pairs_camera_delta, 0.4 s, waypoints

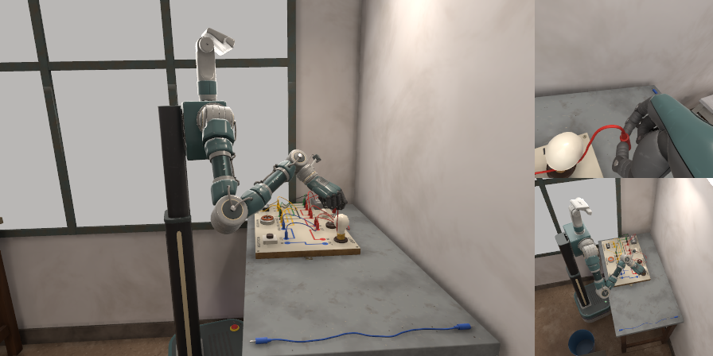R 240 116 1083, 29 91 30, 71 0 -70, 1, tips 17 35 106, 18 57 108, 6 45 63, -10 43 55, -22 42 51. Base. Camera 1323, -2 -98 -22

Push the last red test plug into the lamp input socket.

position x=-18 y=+30 z=+74 rotation rx=+17.8 ry=+19.9 rz=-14.1 grip=-1 thumb thumb_x=+1 thumb_y=+11 thumb_z=-6 index index_x=+2 index_y=-10 index_z=-6 middle middle_x=+0 middle_y=+1 middle_z=-1 ring ring_x=+0 ring_y=+0 ring_z=+0 little little_x=+0 little_y=+0 little_z=+0 | base forward=+0 left=+0 turn_left=+0.0
